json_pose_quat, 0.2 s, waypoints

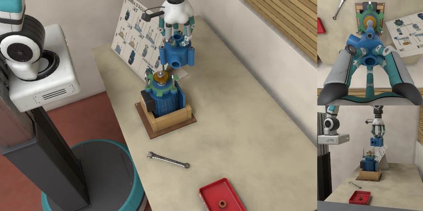R 520 -94 374, 0 0 -100, 81 59 0, 29, tips 0 -22 146, 21 -6 146, 13 18 146, -14 19 146, -21 -7 146. Base. Camera 230 -786 973, 17 60 -78, 93 -37 -8
{"arm": {"position": [0.520, -0.094, 0.374], "rotation": [0.001, -0.455, -0.890, -0.002], "gripper": 0.029, "thumb": [0.000, -0.022, 0.146], "index": [0.021, -0.006, 0.146], "middle": [0.013, 0.018, 0.146], "ring": [-0.014, 0.019, 0.146], "little": [-0.021, -0.007, 0.146]}, "base": [0.000, 0.000, 0.000]}

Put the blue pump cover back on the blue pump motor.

{"arm": {"position": [0.487, -0.093, 0.378], "rotation": [-0.001, -0.460, -0.888, -0.001], "gripper": 0.014, "thumb": [0.000, 0.003, 0.130], "index": [-0.014, 0.003, 0.120], "middle": [-0.007, -0.010, 0.123], "ring": [0.006, -0.011, 0.122], "little": [0.013, 0.004, 0.121]}}
